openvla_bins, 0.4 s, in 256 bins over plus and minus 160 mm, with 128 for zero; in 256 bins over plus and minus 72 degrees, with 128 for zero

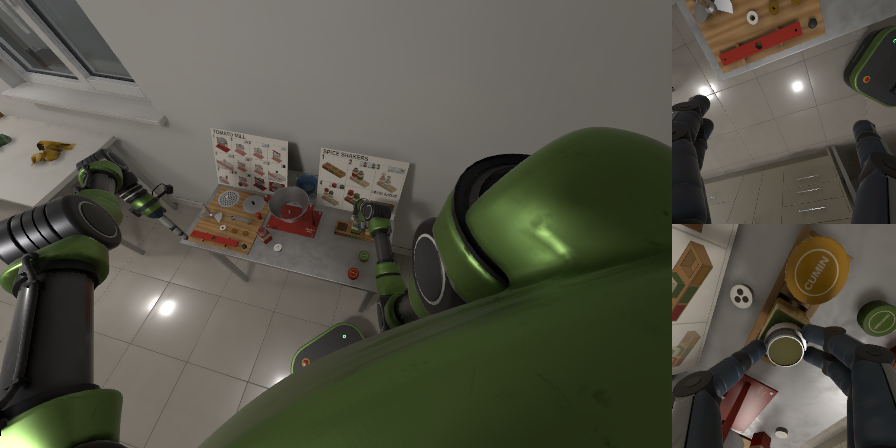R 105 -13 1018, -8 39 92, 34 88 -34, 32, tips 0 -25 145, 12 24 147, -12 24 147. L -563 -1 767, -2 48 88, 77 56 -29, 126, tips 0 75 145, 12 -74 147, -12 -74 147. Base. Camera 1802, 0 -51 -86

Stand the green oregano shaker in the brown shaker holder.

129 128 132 127 126 127 35 128 128 128 128 128 128 128 128 128 128 128 128 128 128 128 255 128 128 128 128 128 128 128 128 128 128 128 128
